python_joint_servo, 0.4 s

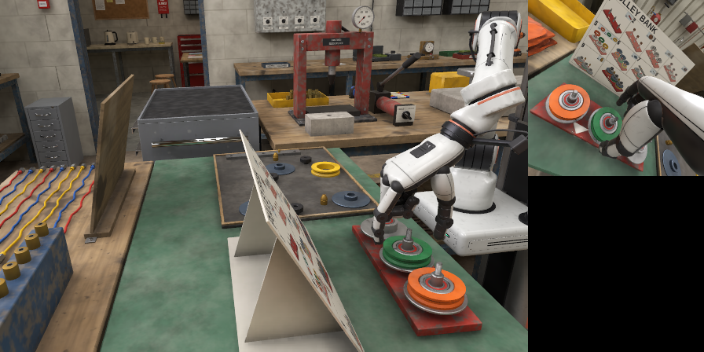R joints -55 11 97 -56 67 55, 483 435 91, 0 0 -100, 100 -3 0, 68, tips 21 6 177, 21 128 178, 9 62 106, -14 57 92, -30 55 84. Torso joints 347. Base. Camera 854 1090 501, -12 -92 -37, -99 14 -3
arm.servo_j([-0.965, 0.188, 1.685, -0.969, 1.165, 0.968])
arm.gripper.move(0.068)
arm.move_thumb(0.021, 0.006, 0.177)
arm.move_index(0.021, 0.128, 0.178)
arm.move_middle(0.009, 0.062, 0.106)
arm.move_ring(-0.014, 0.057, 0.092)
arm.move_little(-0.030, 0.055, 0.084)
torso.move(0.347)
base.move(0.000, 0.000, 0.000)

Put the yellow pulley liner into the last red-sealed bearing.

arm.servo_j([-0.903, 0.053, 1.714, -0.954, 1.249, 0.842])
arm.gripper.move(0.069)
arm.move_ring(-0.014, 0.057, 0.094)
